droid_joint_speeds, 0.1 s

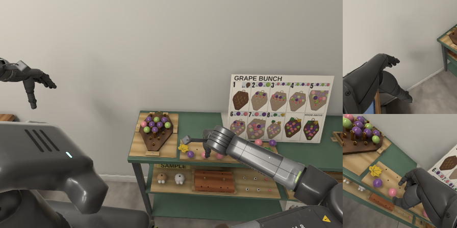R joints 123 73 -121 129 61 -60 61, 437 -280 73, 0 0 -100, 100 6 0, 23, tips 15 21 125, 15 73 125, 6 44 74, -10 40 66, -21 39 60. L joints -11 122 37 106 104 -66 36, 466 332 291, 0 0 -100, -100 0 0, 96, tips 15 12 123, 21 -106 124, 4 -106 125, -13 -107 122, -28 -104 102. Torso joints 240. Base. Camera -26 -205 714, 71 10 -70, 11 -99 -2

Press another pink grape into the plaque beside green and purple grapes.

[-0.06, -0.01, -0.02, 0.00, -0.07, 0.04, 0.04, 0.76, 0.000, 0.000, 0.000, 0.000, 0.000, 0.000, 0.000, 0.000, 0.000, 0.000, 0.000, 0.000, 0.000, 0.000, 0.000, 0.00, 0.00, 0.00, 0.00, 0.00, 0.00, 0.00, 0.00, 0.000, 0.000, 0.000, 0.000, 0.000, 0.000, 0.000, 0.000, 0.000, 0.000, 0.000, 0.000, 0.000, 0.000, 0.000, 0.000, 0.000, 0.000, 0.00]
